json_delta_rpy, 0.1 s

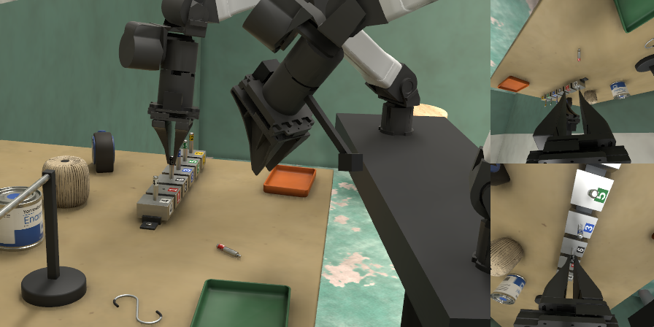R 497 -52 70, 7 20 -98, -100 4 -6, 7. L 355 178 139, 44 -44 -78, 71 70 0, 24. Camera 419 1121 461, -4 -95 -32, -100 2 4

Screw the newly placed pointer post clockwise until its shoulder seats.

{"right": {"rotation": {"roll": 1.0, "pitch": 0.6, "yaw": -12.4}, "grip": 0.00}}
